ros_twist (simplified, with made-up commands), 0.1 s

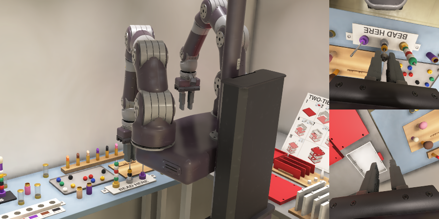R 386 -337 241, -1 0 -100, 41 91 0, 26. L 363 -6 112, -1 0 -100, 15 99 0, 16. Base. Camera -883 1168 902, 64 -69 -33, -72 -69 5

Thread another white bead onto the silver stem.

right_twist: {linear: {x: 0.000, y: 0.000, z: 0.000}, angular: {x: 0.00, y: 0.00, z: 0.00}}
right_gripper: {position: 0.026}
left_twist: {linear: {x: 0.000, y: 0.000, z: -0.070}, angular: {x: 0.00, y: 0.00, z: 0.00}}
left_gripper: {position: 0.010}
cmd_vel: {linear: {x: 0.000, y: 0.000}, angular: {z: 0.00}}
